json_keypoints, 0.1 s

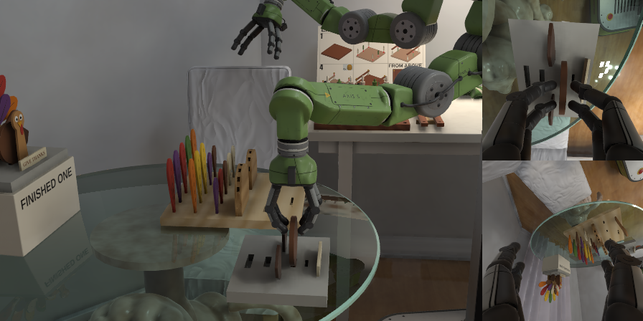R 540 -439 331, 40 39 -83, -69 72 0, 126, tips 18 -74 147, 18 74 147, -18 74 147, -18 -74 147. L 533 373 111, 0 0 -100, -98 18 0, 20, tips 18 19 146, 18 -17 147, -18 -17 146, -18 17 147. Base. Camera 687 1546 651, -4 -95 -32, -100 6 -3
{"right": {"points": [491.5, -485.8, 429.9, 590.6, -491.6, 330.5, 489.3, -386.3, 330.8], "thumb": [18.4, -73.9, 146.7], "index": [18.4, 73.7, 146.7], "middle": [-18.4, 73.7, 146.7], "ring": [-18.4, -73.7, 146.7]}, "left": {"points": [532.9, 372.7, 231.5, 513.6, 376.4, 111.4, 553.1, 369.0, 111.5], "thumb": [18.4, 19.0, 146.2], "index": [18.4, -17.2, 146.6], "middle": [-18.4, -17.3, 146.3], "ring": [-18.4, 17.3, 147.0]}, "base": [0.0, 0.0, 0.000]}

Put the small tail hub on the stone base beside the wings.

{"right": {"points": [491.2, -486.1, 429.8, 590.4, -491.8, 330.5, 489.1, -386.5, 330.8], "index": [18.4, 73.6, 146.7], "middle": [-18.4, 73.6, 146.7], "ring": [-18.4, -73.6, 146.7]}, "left": {"points": [532.9, 372.5, 244.1, 509.7, 376.9, 124.0, 557.2, 368.1, 124.2], "thumb": [18.4, 22.2, 146.2], "index": [18.4, -22.1, 146.6], "middle": [-18.4, -22.5, 146.3], "ring": [-18.4, 22.2, 147.0]}}
